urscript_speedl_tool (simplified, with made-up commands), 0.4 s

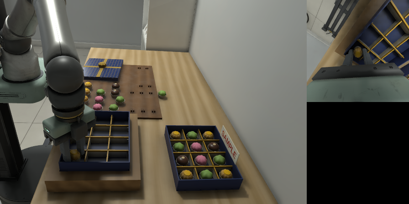R -166 455 460, 0 100 0, 64 0 77, 30. Base. Camera 528, 4 52 85, 100 -8 0

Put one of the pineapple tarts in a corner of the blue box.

speedl(in_tool([-0.001, 0.000, 0.031, 0.00, 0.00, 0.00]), a=5)
rq_move(191)
set_base([0.000, 0.000, 0.000])
